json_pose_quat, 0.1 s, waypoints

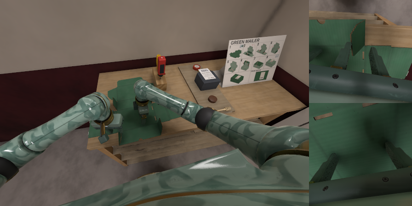R 457 -31 16, 0 13 -99, -100 1 0, 100. L 364 104 76, 0 -5 -100, 25 97 -5, 39. Base. Head -15 53. Camera 116 -19 572, 58 -16 -80, -26 -97 0
{"right": {"position": [0.457, -0.031, 0.016], "rotation": [0.045, -0.703, 0.708, 0.046], "gripper": 0.100}, "left": {"position": [0.364, 0.104, 0.076], "rotation": [0.003, 0.126, 0.992, -0.026], "gripper": 0.039}, "base": [0.000, 0.000, 0.000], "head": [-0.261, 0.925]}

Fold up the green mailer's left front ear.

{"right": {"position": [0.458, -0.026, 0.026], "rotation": [0.046, -0.699, 0.712, 0.050]}, "left": {"position": [0.358, 0.113, 0.094], "rotation": [-0.002, 0.280, 0.960, 0.003], "gripper": 0.045}, "head": [-0.260, 0.926]}
